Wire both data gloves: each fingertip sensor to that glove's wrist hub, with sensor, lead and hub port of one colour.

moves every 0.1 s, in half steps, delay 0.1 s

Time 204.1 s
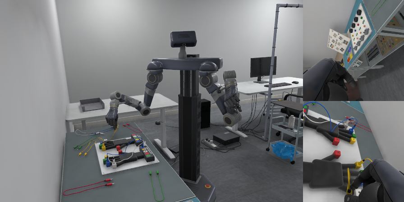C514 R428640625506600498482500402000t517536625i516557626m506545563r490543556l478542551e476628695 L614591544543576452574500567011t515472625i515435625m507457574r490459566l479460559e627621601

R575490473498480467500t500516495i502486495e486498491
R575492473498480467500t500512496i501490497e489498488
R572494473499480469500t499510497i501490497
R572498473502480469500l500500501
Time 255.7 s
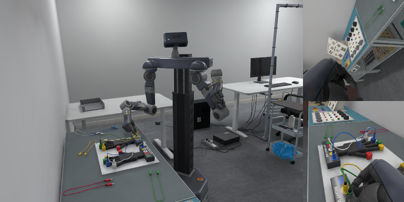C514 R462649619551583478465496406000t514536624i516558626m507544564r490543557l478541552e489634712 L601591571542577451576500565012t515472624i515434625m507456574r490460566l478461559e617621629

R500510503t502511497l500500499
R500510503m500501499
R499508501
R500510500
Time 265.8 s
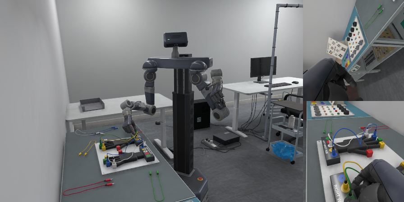C514 R462650619548586482466500406009t516530625i515563626m507543572r490541564l478539558e487634712 L601591571542577451576500565012t515472624i515434625m507456574r490460566l478461559e617621629

hold
hold
R500496503
R496488504m499500501
R488480505e476498506
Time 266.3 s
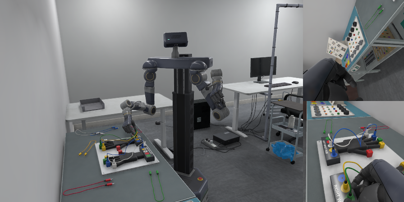C514 R462649619548586482466500406011t516528625i515565626m507543574r490541566l479539560e487634712 L601591571542577451576500565012t515472624i515434625m507456574r490460566l478461559e617621629

R481468509e463496506
R475458514500500503500
R475456520503500506500
R478462520504500507500
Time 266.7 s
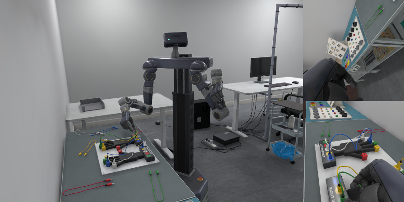C514 R458643621547586482466500406011t516528625i515565626m506543574r490541566l479539560e480634712 L601591571542577451576500565012t515472624i515434625m507456574r490460566l478461559e617621629

R487478512
R497492505
hold
hold
B500500499
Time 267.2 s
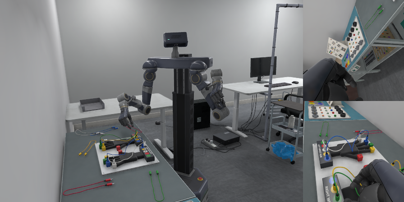C514 R455638623544588484465500406011t516528625i515565626m506543574r490541566l479539560e476633713 L601591571542577451576500565012t515472624i515434625m507456574r490460566l478461559e617621629

B499499492
B498496479
R498500504499500501500 B497493465
B496490452
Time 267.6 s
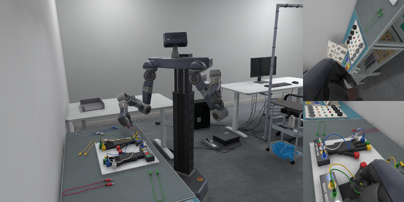C514 R452638628543588482462500408011t516528625i515565626m506543574r490541566l479539560e476633715 L595591570540577450578500562012t515472624i515434625m507456574r490460566l478461559e614621627

B494488442
B493487434
B493487430
B493487429
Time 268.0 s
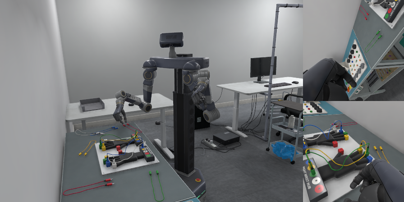C514 R439638649540588475447500415011t516528625i515565626m506543574r490541566l479539560e478633732 L571591568532577444587500549012t515472624i515434625m507456574r490460566l478461559e598621622

B493487431
B494488437
B495490445
B496492456
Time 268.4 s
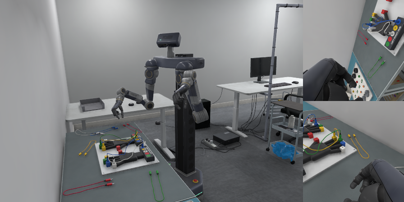C514 R427638681533588466429500429011t516528625i515565626m506543574r490541566l479539560e483633751 L537591573518577438596500528012t515472624i515434625m507456574r490460566l478461559e578621618

R501498499 B497494469
B498496484
B499498492
B500497487
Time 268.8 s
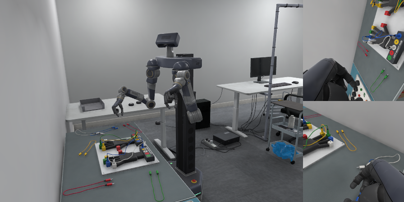C514 R425638693530588464424500435011t516528625i515565626m506543574r490541566l479539560e487633760 L526591576513576437598500520012t515472624i515434625m507456574r490460566l478461559e568621618

B501495473
B501491458
B501488446
B501486438
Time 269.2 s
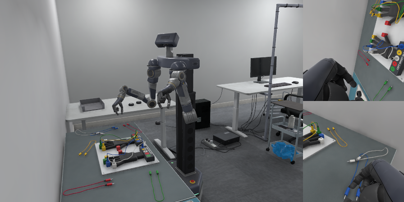C514 R423638703527588462419500441011t516528625i515565626m506543574r490541566l479539560e490633766 L514591579508577436599500512012t515472624i515434625m507456574r490460566l478461559e560621618

B500485432
B500484430
B500485431
B501486435
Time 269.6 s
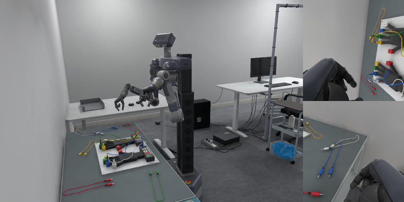C514 R420638738518588457408500462011t516528625i515565626m506543574r490541566l479539560e499633781 L481591596493577436599500489012t515472624i515434625m507456574r490460566l478461559e537621622

B501488441
B501490451
B500492464
B500495478
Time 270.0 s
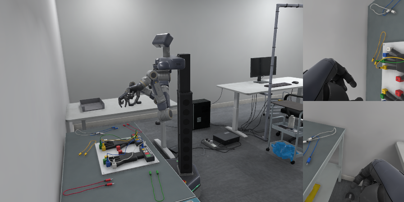C514 R423638763510588454402500478011t516528625i515565626m506543574r490541566l479539560e509633792 L459591612482577438596500472012t515472624i515434625m507456574r490460566l478461559e518621629

hold
hold
hold
hold
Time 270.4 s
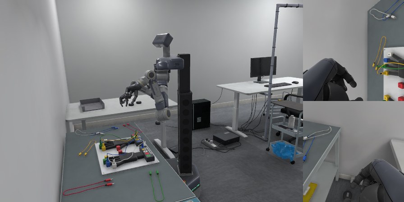C514 R425638766509588454402500480011t516528625i515565626m506543574r490541566l479539560e512633794 L457591615481576438595500470012t515472624i515434625m507456574r490460566l478461559e514621631

hold
R504498504 L500500503
R508488515507500502500 L486512496499498501500
R514478528517498504500 L469526490496496501500
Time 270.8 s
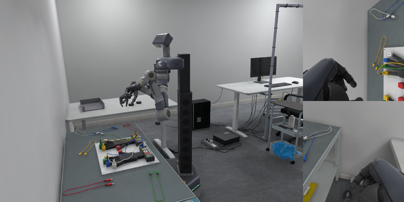C514 R425638766509588454402500480011t516528625i515565626m506543574r490541566l479539560e512633794 L456591615481577439595500470012t515472624i515434625m507456574r490460566l478461559e514621631

R520466544524498506500 L453538486496494501500
R527458554527498506500 L439546482496494501500
R530454564531496507500 L430550479494494503500
R533452570534496508500 L426554477491492502500
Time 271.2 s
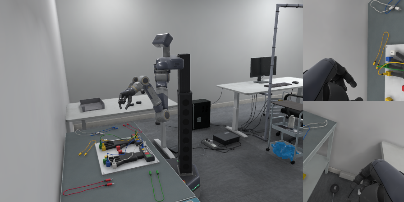C514 R429630777505596472402499479011t516528625i515565626m506543574r490541566l479539560e510632798 L444601610483575436597500475012t515472624i515434625m507456574r490460566l478461559e513626639

R536450573535496506500 L425556476491492502500
R537450574536496508500e494480554 L422554476493494504500
R535450576535496509500 L422554476494494503500
R537450574534496508500 L424556475494494503500
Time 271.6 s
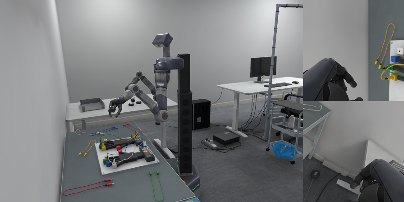C514 R436621792500600496403499476011t516528625i515565626m506543574r490541566l479539560e509629808 L429611606486571431598499480012t515472624i515434625m507456574r490460566l478461559e511629645

R537450574534496508500 L424556475493494504500
R535452576535496509500e518470553 L424556475493492504500e480492486
R535452576535496509500e534464559 L425556473494492503500
R537452574535496509500e534468547 L426558475494494503500
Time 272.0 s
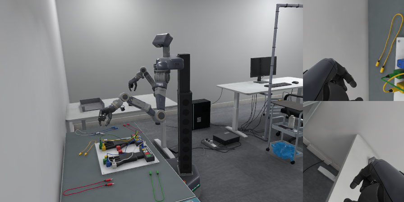C514 R444609812492596525404499473011t516528625i515565626m506543574r490541566l479539560e511623819 L410626599490568427599499486012t515472624i515434625m507456574r490460566l478461559e506628644

R536452573533496510500 L426560475494494503500
R534452571533496510500 L428562473494494503500
R530456564532498509500 L432566472494494503500
R528460555528498507500e518494505 L438568472494494503500
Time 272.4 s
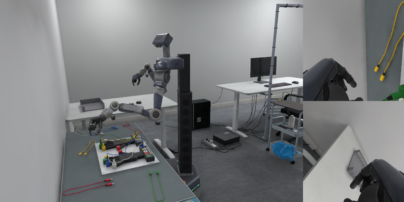C514 R451598829484586549405500470011t516528625i515565626m506543574r490541566l479539560e519618826 L394640593494564424600499491012t515472624i515434625m507456574r490460566l478461559e498624640

R523468541522498507500e513498502 L448566474494494503500
R517478528515498505500e511498501 L460562477
R508488515508500503500 L479552479
L491538484500498503500
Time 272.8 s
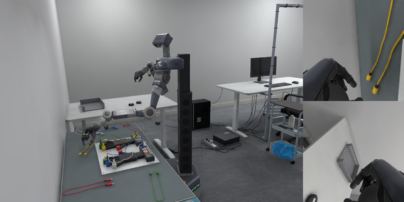C514 R455591838480577560405500468011t516528625i515565626m506543574r490541566l479539560e522617827 L383654588496562421600499494012t515472624i515434625m507456574r490460566l478461559e488620639

R503500500 L499520490
L500504497
hold
hold
hold
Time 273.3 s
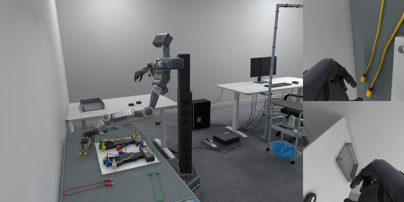C514 R455591838480577561405500469011t516528625i515565626m506543574r490541566l479539560e523617827 L382658586496562421600500495012t515472624i515434625m507456574r490460566l478461559e486619640

hold
R501500499
L500496500
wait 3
L502510490500500503500t500498500i501501500
L502522485t500491498i501508498m500501499r500500498l501500499
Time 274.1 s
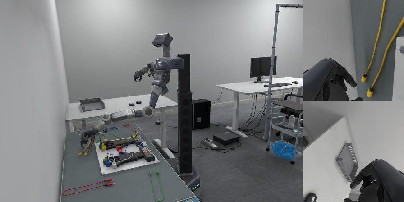C514 R455591838480577561405500469011t516528625i515565626m506543574r490541566l479539560e522617827 L382658586496562421600500495012t515472624i515434625m507456574r490460566l478461559e486619640

L502530485500502503500t500497500i500502500m500501500r499500500l501500500
L501528489500502503500t501491498i501509498m500500498r500500498l500500499
L502524493t500501500i500499500m499500501r500500501l500500501
L500520497t499504501i499497501
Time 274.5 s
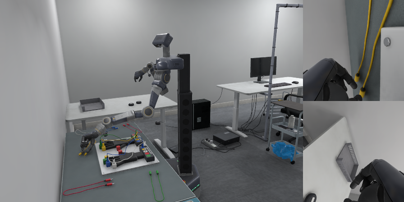C514 R455591838480577561405500469011t516528625i515565626m506543574r490541566l479539560e522617827 L382664583494561421600502494003t515466623i516439624m507457573r490460565l479461559e485619640

L500514500i499495502
L501510501t500504501
Lt501503501
hold
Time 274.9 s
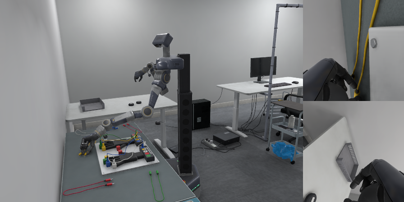C514 R455591838480577561405500469011t516528625i515565626m506543574r490541566l479539560e522617827 L381667583494561421600503494006t514468624i515438625m506457574r490460566l479461560e484618640

R500498497 Lt502503501i500498500
hold
Lt502497500i500503500
L507512499t502495500
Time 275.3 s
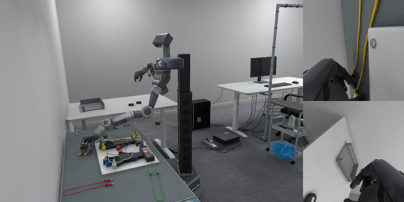C514 R455591838480577561405500469011t516528625i515565626m506543574r490541566l479539560e522617827 L382667583494561421600503494007t514469624i515438625m506457574r490460566l479461560e484618640

L509514498i501504500
L509516498t502494500i501506500
Lt502494500
Lt501494500i501508500
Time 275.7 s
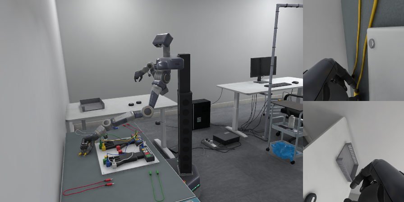C514 R455591838480577561405500469011t516528625i515565626m506543574r490541566l479539560e522617827 L382667583493561421600503494003t514466625i515438626m506457574r490460566l479461560e484619640

Lt501499500i501509499
Lt502495498i502508497
Lt502489496i502513495m501500497r500500498l500500498
Lt503482494i503518493r500500497l501500497
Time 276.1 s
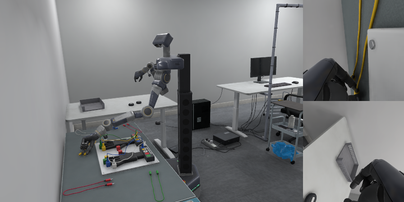C514 R455591838480577561405500469011t516528625i515565626m506543574r490541566l479539560e522617827 L381667583493561421600504494000t514464625i515441627m506457574r490460566l479461560e484619640

Li504520492m500500497
L510514496m500500497r500500497l501499497
L510502496m500500497r500500497
L511488498503496497500t502486495m500500497l500500498
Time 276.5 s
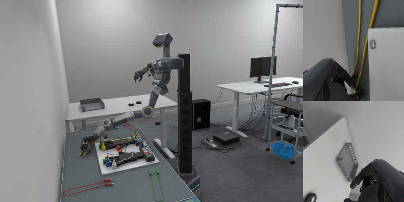C514 R455591838480577561405500469011t516528625i515565626m506543574r490541566l479539560e522617827 L381667583493561421600504494000t514461624i516440627m506456571r490460563l479461556e484619640

L513466494509492498500m500500497r500500497l500500498
L512448489516488499500t503487495i501517494m500500497l500500498
L516448485524482500500t503492497i499512496m500500497r500499497l500499498
L521458484527480500500t504493498i499510497m500500497l500499498
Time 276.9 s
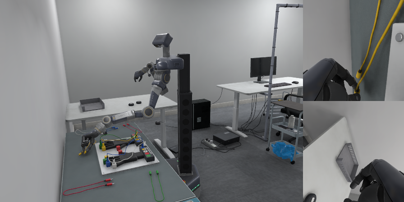C514 R455591838480577561405500469011t516528625i515565626m506543574r490541566l479539560e522617827 L384661582498566425600503500000t513462624i518442626m506456567r490460559l479460554e486619639

L524466481528478502500i500509497m500499498
L524470479530478503500t503490497r499499499
L524472479528478504500
L525474480528478504500
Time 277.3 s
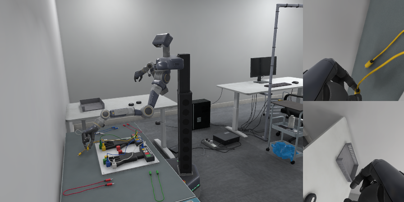C514 R455591838480577561405500469011t516528625i515565626m506543574r490541566l479539560e522617827 L389653578508581441599502516000t515464625i516442626m506456564r490459557l478459552e484616636

L528476480528478507500
L528476477526476509500e500484482
L528480477526476509500e501484480
L528480477526478509500e499488484
